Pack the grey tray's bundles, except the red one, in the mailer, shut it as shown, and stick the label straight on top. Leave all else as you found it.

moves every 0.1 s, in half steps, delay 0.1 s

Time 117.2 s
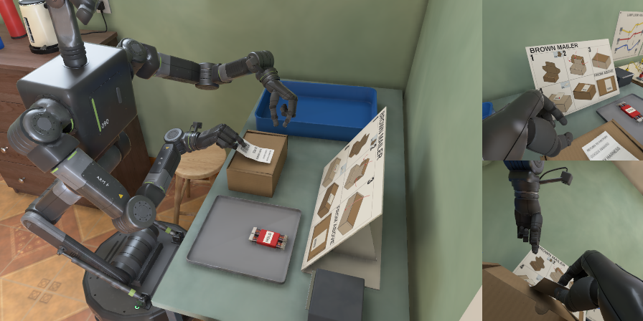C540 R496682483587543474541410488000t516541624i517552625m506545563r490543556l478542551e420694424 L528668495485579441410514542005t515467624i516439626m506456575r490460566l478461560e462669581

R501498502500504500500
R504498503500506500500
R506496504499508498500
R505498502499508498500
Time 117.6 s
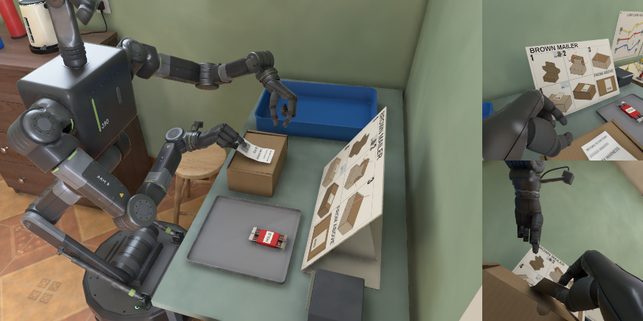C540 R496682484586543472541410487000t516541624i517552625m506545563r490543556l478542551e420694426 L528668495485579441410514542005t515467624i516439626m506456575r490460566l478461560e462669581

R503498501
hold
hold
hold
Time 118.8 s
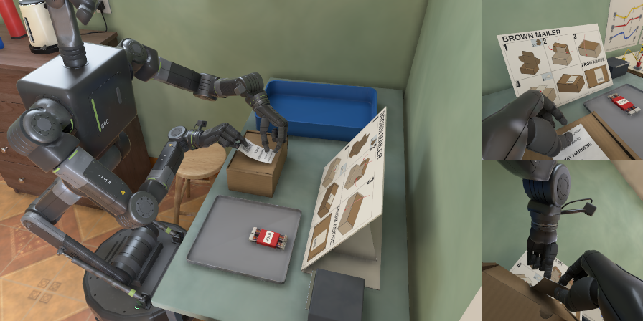C540 R498682484585542469540409486000t516541624i517552625m506545563r490543556l478542551e421693428 L519682478487583446410514542005t515467624i516439626m506456575r490460566l478461560e461677573

L499524498
L499528498t499501500
L496526497
Lt494503501
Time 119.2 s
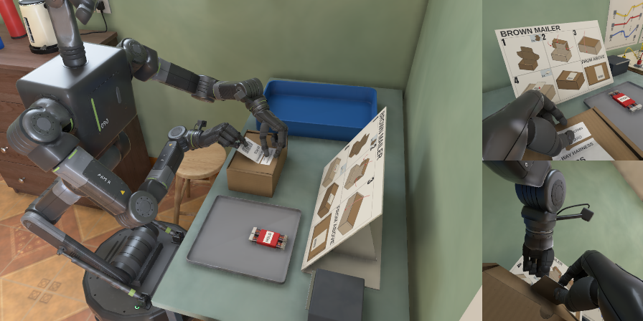C540 R497681484585542468540409486000t516541624i517552625m506545563r490543556l478542551e421693428 L519686478488583445410515542003t520466624i516439626m506456575r490460566l478461560e459678573

Lt492504501
Lt491505501
Lt490505501
Lt488506501
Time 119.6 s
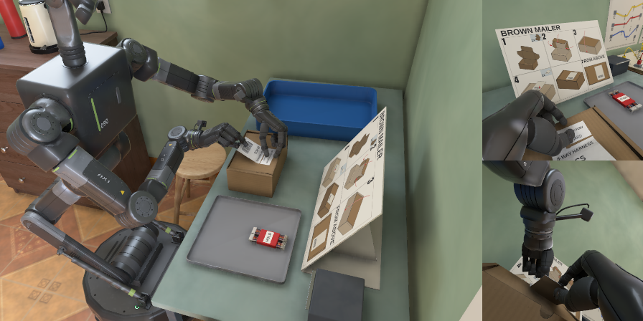C540 R497682484585542468539409486000t516541624i517552625m506545563r490543556l478542551e421693428 L519686478488583445410515542002t520465623i516439626m506456575r490460566l478461560e459678573

Rt501505498i500494498 Lt487507501
Rt500502499i500498499
Rt500499500i500501500 L500524496t486508502
Rt500499500i501502500 Lt486508502
Rt500498500i500503500 Lt485509501
Rt500498500i500503500 Lt485509501
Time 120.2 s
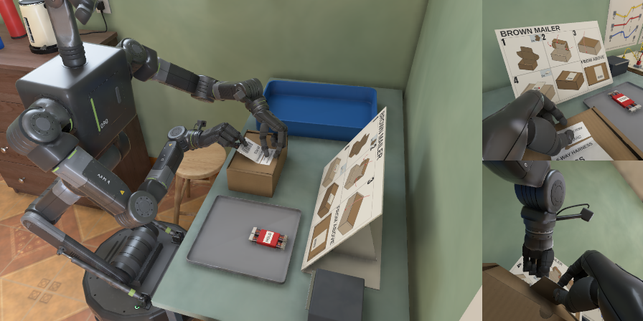C540 R497681484585542468539409486000t516538624i517553625m506545563r490543556l478542551e421693428 L519686478488582445410515542002t518465624i516439626m506456575r490460566l478461560e460678573

Rt500495500i499507500m500500502r500499501l500499501 Lt484510500
Rt499493499i499507500m500499505r500499502l500500503 Lt484510500
Rt499493499m500499504r500498506l500499504 Lt483511500
Rt498495499i499503500m500499507r500499504l501498506
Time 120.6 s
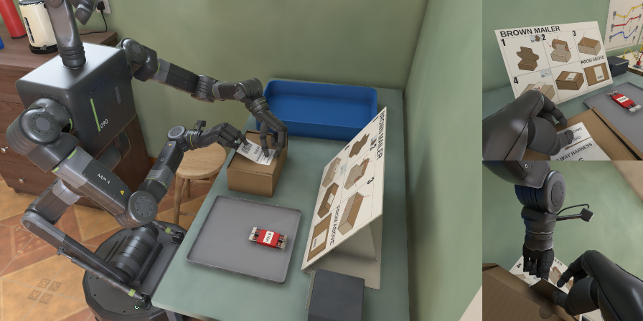C540 R497681484585542469539409486003t517533624i517559625m506544565r490542557l478541552e421693428 L519685477488582445410515542003t518465624i516439626m506456575r490460566l478461560e460678573

R499498498t498497500r500498506 Lt483511500
R492498502t498499500m500500505r500499505l501500502 Lt482511500
R486498503l501500502 Lt482512500
R479496504t497502500m500500502
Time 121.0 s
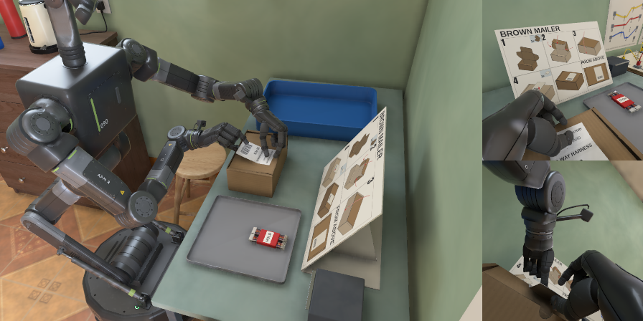C540 R497681484585542468539409486011t516527624i516562625m506543572r490540563l478540558e421693428 L519685477488582444410515542004t517466624i516439626m506456575r490460566l478461560e460678573

R474494507t497504499r500500501 Lt481511500
R474494507t498504499 Lt481510499
R475494508t498505499
R475494508t499505499e498502505 Lt481506498
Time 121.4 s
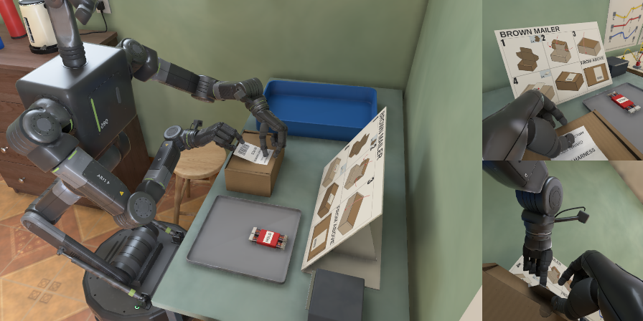C540 R493681485585542468539409486010t514528625i516562625m506543574r490540566l479540559e419695429 L519685477487582444410515542009t517471625i516439626m506456575r490460566l478461560e460678573

R476494510 Lt481504498
R483496506t500504499 Lt481502498
R488496504t500505498 L500532500t481500498
Lt481499498
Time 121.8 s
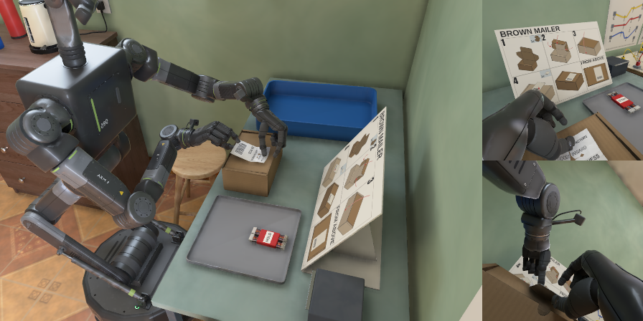C540 R490681486585542468539409486008t514529625i516562625m506543574r490540566l479540559e419695429 L519685477487582445410514542012t515474625i516439626m506456575r490460566l478461560e460678573

Lt481498498
Lt481497498
R490496503t500504499 Lt482496498
R487498505t500501500 Lt482496497
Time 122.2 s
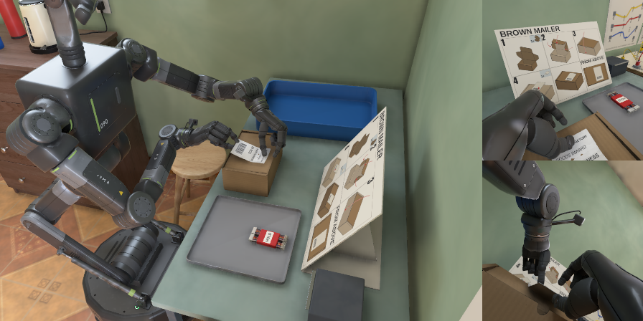C540 R489681486585542468539409486006t515532624i516562625m506543574r490540566l479539559e419695429 L519685477487582445410514542010t515472625i516439626m506456575r490460566l478461560e460678573

R489502501 Lt483496497
R493502499t500498501
Lt484497497
Lt485496497
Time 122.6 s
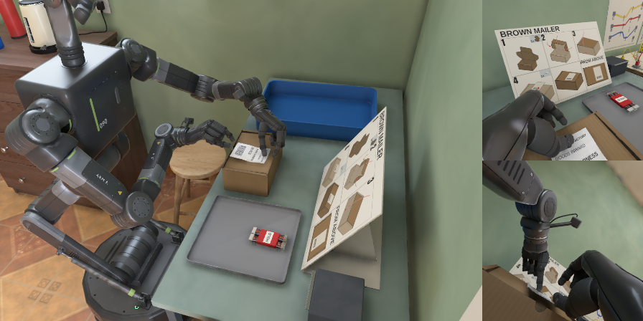C540 R486680488585542469539409486005t514533624i516562625m506543574r490540566l479539559e417696430 L518685478487582445410514542008t515471625i516439626m506456575r490460566l478461560e460678573

Lt485495497
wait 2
Lt486494497
R505502497
R507504496 Lt487493497
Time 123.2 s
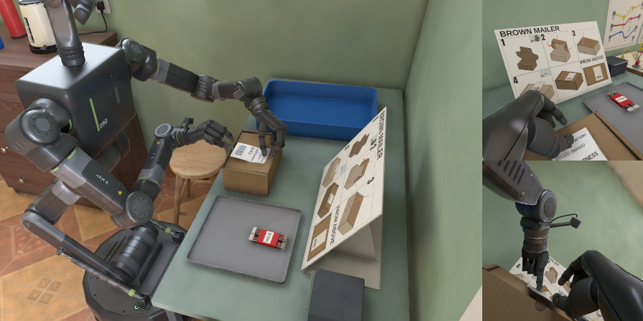C540 R486680488585542469539409486005t514532624i516562625m506543574r490540566l479539559e417696430 L518685478487582445410514542007t515470625i516439626m506456575r490460566l478461560e460678573

R509502495
hold
Lt487501500
Lt486507502
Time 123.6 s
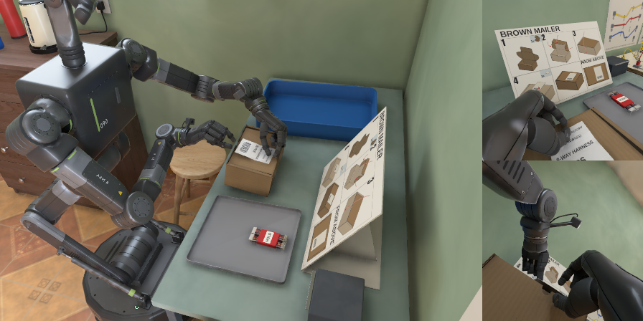C540 R487681487585542469539409486005t514532624i516562625m506543574r490540566l479539559e418696430 L519685477488582445410515542000t516457621i516439626m506456575r490460566l478461560e460678573

Lt486512503
Lt487518505
R501500497 Lt487521505
R489494492 Lt487524505
